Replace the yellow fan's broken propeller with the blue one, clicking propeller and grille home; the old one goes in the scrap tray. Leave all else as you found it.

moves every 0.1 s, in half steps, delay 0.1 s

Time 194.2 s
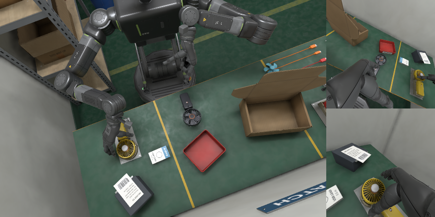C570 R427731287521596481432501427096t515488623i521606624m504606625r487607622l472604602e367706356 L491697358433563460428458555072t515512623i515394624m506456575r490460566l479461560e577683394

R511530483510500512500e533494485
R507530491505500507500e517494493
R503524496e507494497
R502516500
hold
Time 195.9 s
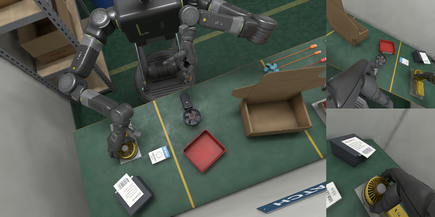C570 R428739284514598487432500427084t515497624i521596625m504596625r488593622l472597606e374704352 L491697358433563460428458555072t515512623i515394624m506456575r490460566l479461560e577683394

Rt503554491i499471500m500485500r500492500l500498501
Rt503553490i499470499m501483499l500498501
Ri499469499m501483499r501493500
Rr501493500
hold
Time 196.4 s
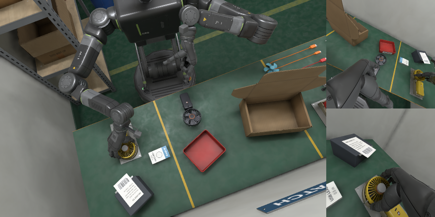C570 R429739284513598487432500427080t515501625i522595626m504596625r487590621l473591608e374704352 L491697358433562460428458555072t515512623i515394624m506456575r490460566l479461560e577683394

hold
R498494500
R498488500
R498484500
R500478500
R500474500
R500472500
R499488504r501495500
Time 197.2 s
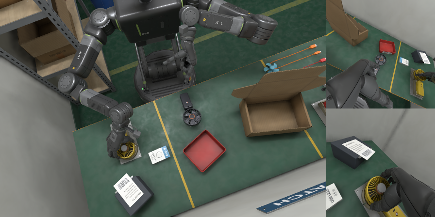C570 R429736284514598487432500427080t515501625i522595626m504596625r487589621l473591608e374703352 L491697358433562460428459555072t515512623i515394624m506456575r490460566l479461560e577683394

R500488500
R500484500
R500482502
R499482504
R500484502
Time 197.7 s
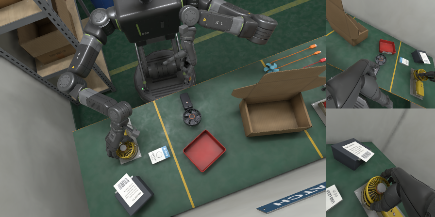C570 R429733284514598487432500427080t515501625i522595626m504596625r487590621l473591608e374701352 L491697358433563460428458555072t515512623i515394624m506456575r490460566l479461560e577683394

R500486502
hold
Ri497469498
hold
hold
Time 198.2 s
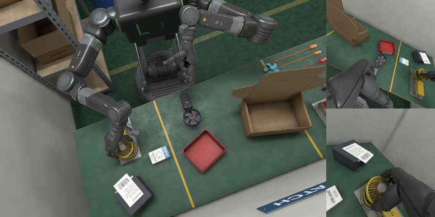C570 R429731284514598487432500427080t515501625i522595625m503596625r487590621l473591608e374700352 L491697358433563460428458555072t515512623i515394624m506456575r490460566l479461560e577683394

R494482501t502549491i498472499m502484499r502495500 L519496495498498498500t500497501i500502501
R484470498500498500500t502543494i498476500m502486499r502496500 L540494488499496496500t500492502i500508502
R463474492t501539495i498478500m502487499 L563494485499494494500t500489501i500512501
R441492489500496500500t501536497i498479501m501488500 L577494485497494491500t500488500i500511500
R418506483500494500500t500534497i498480500 L593498486497492491500t500490500i500507499
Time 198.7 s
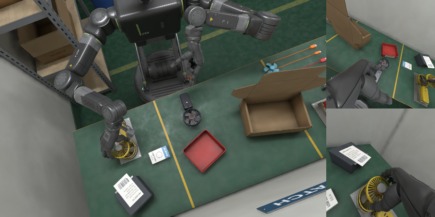C570 R424727283514598487433500426080t516500625i521595625m504596625r488590621l473591608e372698352 L500697356436564457425461553056t515503625i515406627m506456575r490460566l479461560e581684399

R406512482500492500500t500532498m501489500 L605502490497492491500t500489500i500508500
R402520481500492500500t500531498i498481500r501497500 L610506495497492491500t500487500i500512500
R410528482500492500500t500530499i498482501m501490500 L609508500495492491500t500489500i500511500
R425544485 L610514509497492491500t500490500i500510500
R447554490498496500500 L607520516497492491500t500491500i500512500
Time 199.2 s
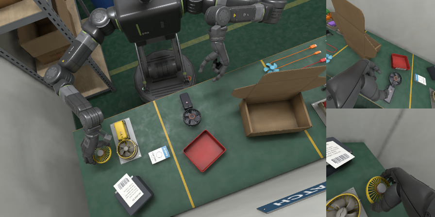C570 R401733278515598489438500422081t515500624i521595625m504596625r488590621l473591608e358699361 L527698354444567452419468549031t515485625i516421626m506456575r490460566l479461560e594690423

R472558496498498500500t500529499i498483501 L608524522497492491500t500491500i500505500
R488552500 L605526528497494491500t500498500i500506500
R500540502 L602530536497494491500t500496500
R500526502t500522500i498487501m501493500r501498500 L599534541497492491500t500495499i500508499m500500499r500499499l500500499
R502514502t500507501i499496501m500498500r500499500 L594538547497492491500t500498500i499501500e474480628
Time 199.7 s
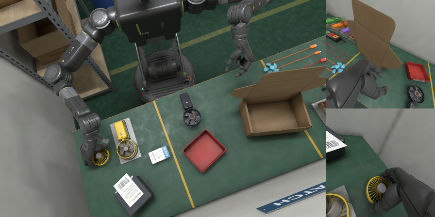C570 R396745277515598488439500421081t515500624i521595625m504596625r488590621l473591608e354704364 L554706360452570448414475545018t515477625i516431626m506456575r490460566l479461560e597690456

Rt500499500i500501500m500501500r500501500 L587538552497492491500t500499500
Rt500499500i500501500m500501500r500502500l500501499 L584542557498492490500t500501500m500500501
Rt500499500i500502500m500502500r500503500l500502499 L582544561498492490500r500500501
Rt500499500i500502500m500503500r500503500l500504499 L577546564498492490500
Rt500494500i500505500m500506500r500507500l500507497 L573546568496490489500
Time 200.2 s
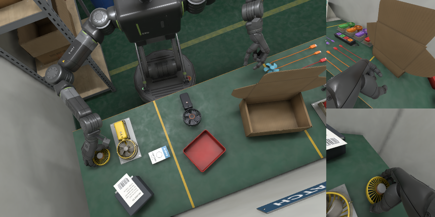C570 R396747277515598488439500421086t515497624i521598625m504598625r487592621l473590609e354705364 L576716373461572443410483540016t515475624i515432626m506457575r490459566l479461559e588684486

Rt500491499i500508499m500510500r500514500l499512495 L568548573496488487500
Rm500510500l499510495 L568548573496488487500e443492570
Rm500508499 L573542564498490488500e454500550
Rm500501500 L581536551498490488500
Rm500497500 L577528536498490490500
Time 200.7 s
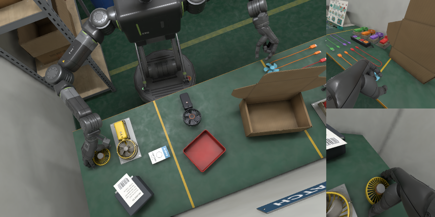C570 R396747277515598488439500421096t516488623i521606624m504610625r487606621l472604603e354705364 L594728390474574438406494532016t515475624i515432626m506457575r490459566l479461559e574680504

R498494500 L567520526497492491500
R498478500l500501500 L554514518499494494500
R498460502498500498500 L538510514499496496500
R495448503495500493500 L519506507
R491450507492500489500
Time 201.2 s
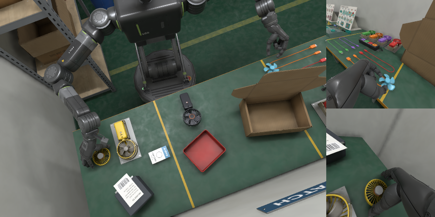C570 R396742277516598487439500421096t516488623i521606624m504607625r487606621l472604603e354704364 L609733395481574435404500527016t515475624i515432626m506457575r490459566l479461559e572680507

R491456507488500486500
R493468507490500486500
R495482503
R498492502
L500498500
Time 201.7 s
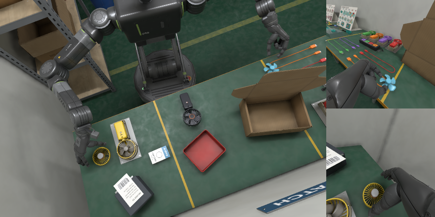C570 R395733278525595481439500421096t516488623i521606624m504607625r487606621l472603603e349702368 L609733395482574435404500527016t515475624i515432626m506457575r490459566l479461559e572681507

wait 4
R498500500 L498496502
R498500498
hold
hold
hold
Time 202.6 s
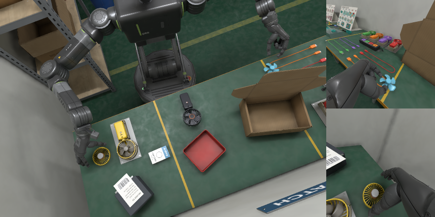C570 R395734277525595481439500421096t516488623i521606624m504607625r487606621l472603603e350702368 L609733395482574435404500527016t515475624i515432626m506457575r490459566l479461559e572681507

Ri499500500m500499500
Ri498500500m500485500r500492501l500499500
Ri496500500m501453485r500467497l502480506
Ri495500500m502445465r502440474l505450497
Rm502459454r503446449l507440470
Rm502483465r504471454l504462454
hold
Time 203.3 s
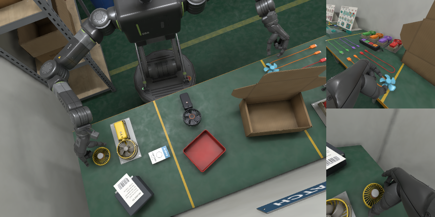C570 R395734277525595481439500421074t516487623i516605624m505548592r489546595l476551599e350702368 L609733395482574435404500527016t515475624i515432626m506457575r490459566l479461559e572681507

Rl500500483
Rr500500495l501500494 L500498500
R500492502498500498500t499509501i499496501l501500496
R503474505498498498500t499512501i499491501
R511462508497494495500t500514501i500488501
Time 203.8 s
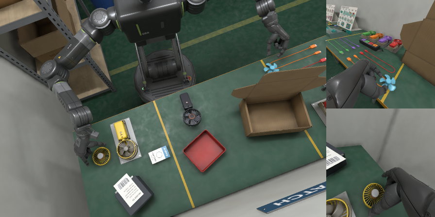C570 R395733278525595481439500421069t515490624i515603625m506544575r490540567l479539560e349702368 L609733395482574435404500527016t515475624i515432626m506457575r490459566l479461559e572681507

R526466516494488489500t500513500
R540480526491482480500t500513500i500496498
R551494534489476476500t500513500i500494499
R555498537488474474500t500512500i500490500
R557504537486474474500t500510500i500488500
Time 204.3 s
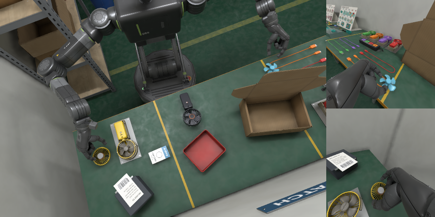C570 R403727282538590479448502414040t515511624i515588625m506544575r490540567l479539559e346701372 L609733395482574435404500527016t515475624i515432626m506457575r490459566l479461559e572681507

R555502535486474474500t500509500i500489500
R548502530489478478500t500507500i500488500
R539502524491482482500t500501499i500495499m500500499r500501499
R528502516494486487500t500498500i500498500
R521502511496490489500t500499500i500499500
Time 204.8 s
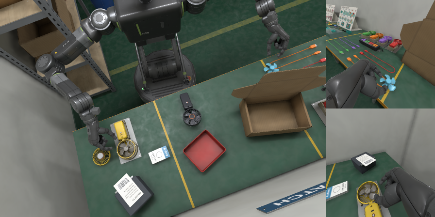C570 R417728290559578480467501406019t515524624i515571625m506544574r490540566l479539559e341704378 L609733395482574435404500527016t515475624i515432626m506457575r490459566l479461559e572681507

Rt501509498i501489498m500500499r500500499l500500499
R504500503498498498500t501502500i500497500m500500501r500500501l500500501
Rt500505499i500495499m499500500r499500500l500499500
Rt499496501i499503501m500500501r500500501l500500501
Rt500501500i500498500
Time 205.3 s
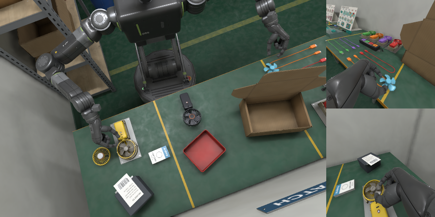C570 R420728292563575481471500404015t515525624i516568625m506543574r490540566l479539560e340705380 L609733395482574435404500527016t515475624i515432626m506457575r490459566l479461559e572681507

Rt500498501i500503501
Ri500502500
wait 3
R509508491502502500500
R519518481502504502500
R529528472501506504500
R529532470501508506500
R524536475501506504500
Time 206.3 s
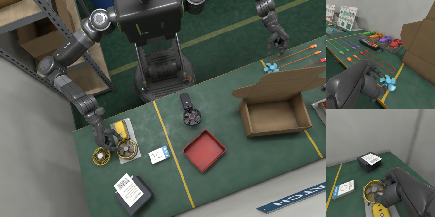C570 R423731289562576480469500405016t515525624i516568625m506544574r490540566l479539560e344707376 L609733395482574435404500527016t515475624i515432626m506457575r490459566l479461559e572681507

R517536482
R511532492
R507524497
R502514500
hold
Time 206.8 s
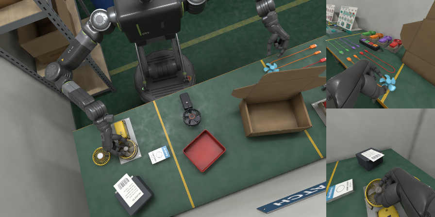C570 R427739285560578479467500406016t515525624i516568625m506544574r490540566l479539560e349711371 L609733395482574435404500527016t515475624i515432626m506457575r490459566l479461559e572681507

hold
Rt500503500i500498500
Rt500505500i500496500
hold
Rt499505500i499496500
Rt499500500i500496500
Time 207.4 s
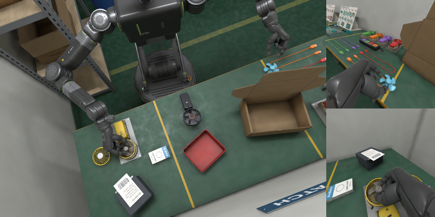C570 R427740285560578479467500406012t516528625i515565625m506544574r490540566l479539560e349712371 L609733395482574435404500527016t515475624i515432626m506457575r490459566l479461559e572681507

Rt500502499i500499500
Rt501517495i503486495m500500498r500500498l500500498
Rt503532487i505472487m500500497r500500497
R498498500t504537484i506468484m500500497l501500497
Rt504540481i506466482m500500497r500500497
Rt505542480i507464481m500500497r500500497l501501497
Ri507465481m500500497
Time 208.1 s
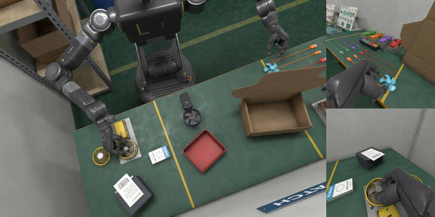C570 R428740285560578480467501406010t516528625i516562625m507544571r490540563l479539557e349711371 L609733395482574435404500527016t515475624i515432626m506457575r490459566l479461559e572681507

Rm500500497r500500497l500500498
Rt505542479m500500497l500500498
Rm500500497r500500497l500500498
hold
R498492500m500500497r499501498l500501498
R498486500
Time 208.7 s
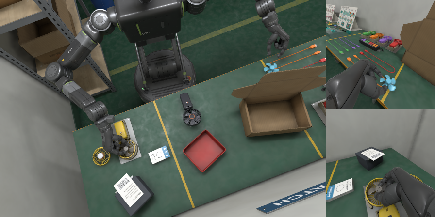C570 R428740285560578480467501406010t516528625i516562625m507544565r491540558l479540553e349711371 L609733395482574435404500527016t515475624i515432626m506457575r490459566l479461559e572681507

R498480500
R498476502m500501499r500501499l500501499
R496472501
R496486501
R500490500t507535485i505474488m500501499r500501499
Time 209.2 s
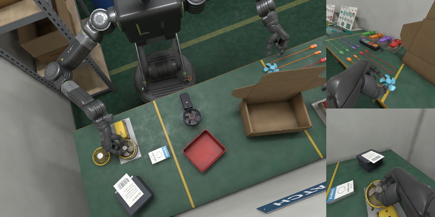C570 R427736285560577479467500406008t513529624i516560624m507545563r490542556l478542551e349710371 L609733395482574435404500527016t515475624i515432626m506457575r490459566l479461559e572680507

R500488500t506527490i503481492m500501498r500501498l500501499
R500486502t505520494i502487496
R500484502m499500500r500501499
Rm500500501l500499500
hold
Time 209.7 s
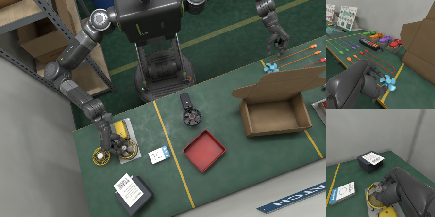C570 R427733285560577479467500406009t516530624i515562625m506546561r490543555l478543550e349709371 L609733395482574435404500527016t515475624i515432626m506457575r490459566l479461559e572681507

Rt502518494i503484494r499500501
hold
hold
R498478500t501515495i501488496m500499501 L502506490500506498500
R502458500t501512496i501490497 L505514481500514498500
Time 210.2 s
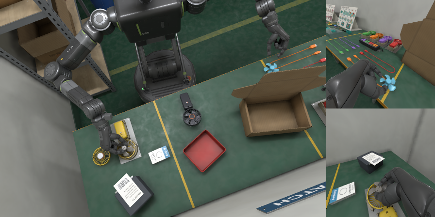C570 R427733285560578479467500406009t516530624i516562625m507546562r489543556l478542550e349709371 L609733395482574435404500527016t515475624i515432626m506457575r490459566l479461559e572681507

R527448498t501511497i501491497 L507522469500522500500
R555456498500498500500t501509498i501492498 L510526463502524500500
R581470496500496500500i501493498 L508534463500522500500
R598484495t501508498 L505538468500518500500
R608494496500496500500i501494498l501500501 L501534480
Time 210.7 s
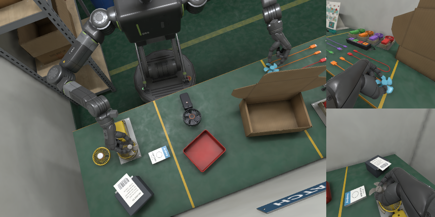C570 R439723284560578480468500405009t516530624i515563625m507545563r489543556l478542550e355707364 L610740387471574440410500544016t515475624i515432626m506457575r490459566l479461559e579676497

R610498496500496500500t501507498 L498526490t500497500i500505499
R608498498500496500500 L496514497t500495500i501507499
R609498498500496500500i501494499
R608498498500496500500m500500501 Lt500496500i500504500
R606498496498494500500t501506499r500500501 Lt500497499i500502499m500500499
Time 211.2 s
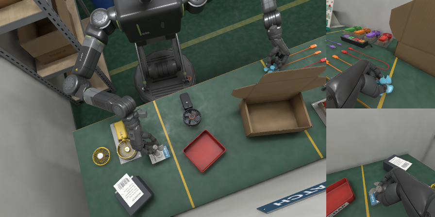C570 R467723283560578483472500404009t516530624i515564625m507545563r489543556l478542551e376709352 L610745385469574441411500547010t515472625i516437625m506457575r490459566l479461559e583679494

R610498496t500506499 Lt501491497i501508497m500500497r500500498l500500499
R610498496500496500500 Lt501486495i502514495r500500497l501500497
R608496498500496500500i501493498 Lt501488497i502512497m500500497
R608498498500494500500t501508498i501491498 Lt500493499i501507499m500500497r500500497l501499497
R604500498t501510497i501490497r500500499 Lt500495499i501505499m500500497r500500497
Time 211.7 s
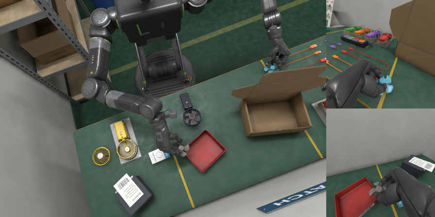C570 R495724282561578485476500403009t515530624i515563625m507545564r489543557l478542551e399707346 L610745385469575441411500546008t516470624i516438625m506456571r490460563l479461557e582679494

R597504499498496500500t501512497i501489497m500500499 Lm500500497l500500498
R585510499t501513496i502487496 Li500505498m500500497r500500497l500500498
R569516498498498498500t501514495i502486495e566482508 Lm500500497
R549520499500498498500e547484507
R532518501t501513496i502488496 Lm500499498r499499498l500499499
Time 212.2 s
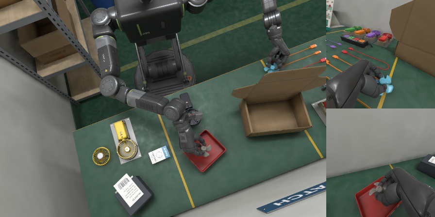C570 R518727282561578487479500402009t515530624i515562625m507545563r490543556l478542551e421704347 L611745385469575441411500546009t515471624i515437625m506456566r491460559l479460553e582679494

R514510500t501511497i502490497 L498498502
Rt501507499i501495499
Rt501506499m500500501
hold
hold
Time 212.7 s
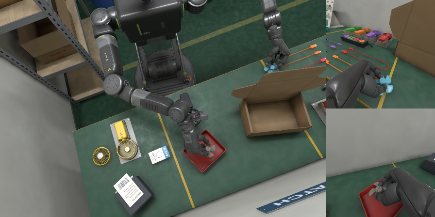C570 R521729281562578487479500402009t516530624i516563625m507545563r490543556l478542551e426703347 L611745385469575441411500546010t515471624i515437625m506455565r490459558l478459552e582679494

Rr500500501
hold
R495496503 L496498501
hold
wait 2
R504518501 L498476502
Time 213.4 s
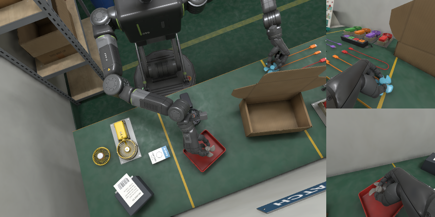C570 R520729282561578487479500402009t516530624i516563625m507545563r490543557l478542551e425703347 L610745385469575441411500546010t515471624i515437625m506455565r490459558l478459552e582679494

R508538501 L496454499500502500500e494464499
R508556501 L485440494500510500500e493442491
R504558501 L472436486500518500500
R502550502 L461444478500524500500
R498534502t500504499i500496499m500500501l500500501 L452454470498528500500i501507499m500500499r500499499
